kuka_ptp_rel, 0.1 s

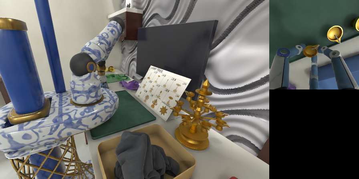R joints -31 52 43 116 -60 38 -9, 224 372 827, -1 0 -100, -55 83 1, 29, tips 0 -36 148, 14 8 148, -13 8 148. Torso joints 574. Base. Camera -2 -592 1255, 45 80 -39, 88 -48 4

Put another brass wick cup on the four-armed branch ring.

PTP_REL {A1 2.85, A2 -2.39, A3 1.66, A4 1.88, A5 1.66, A6 0.45, A7 -2.02}
GRIP(14.2)
